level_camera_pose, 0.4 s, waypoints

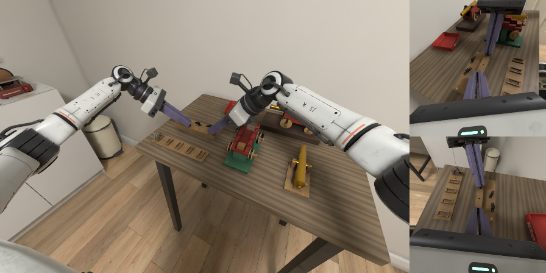R 29 352 473, -58 75 32, 48 0 88, 6. L -68 351 521, 76 65 1, 2 0 -100, 6. Base. Head 22 39. Camera 390, 0 63 78, 100 0 0
R507588368442575532548500588006 L483588380576565501502500400006 B500500500 E500500

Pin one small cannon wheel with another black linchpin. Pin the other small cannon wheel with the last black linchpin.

R508582368442575532548500588000 L484582379576565501501500400000
